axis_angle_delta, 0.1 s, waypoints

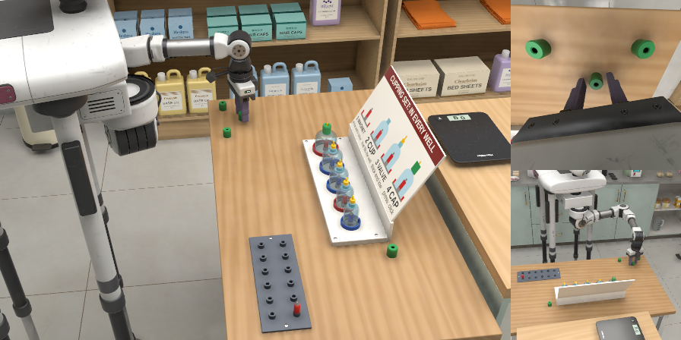R 585 278 20, 0 0 -100, -4 100 0, 38. Base. Camera 163 -1193 991, 24 76 -61, 95 -31 -2

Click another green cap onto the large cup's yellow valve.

position: 0.0 0.0 0.0; rotation: -0.52 -0.20 -0.83 0.2; gripper: 0.0
base: 0.0 0.0 0.0
